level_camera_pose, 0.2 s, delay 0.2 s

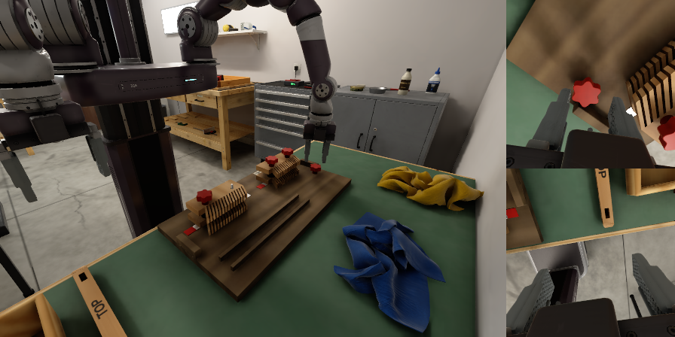R -314 188 333, 1 100 0, -65 0 -76, 94. L 207 318 696, 0 100 2, -98 0 18, 46. Base. Camera 395, 0 46 89, 100 1 0
R422547333501600500435500424094 L552579424500600502402500518046 B500500500

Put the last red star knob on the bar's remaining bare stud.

R421547333501600500435500424094 L553584424499600500401499516046
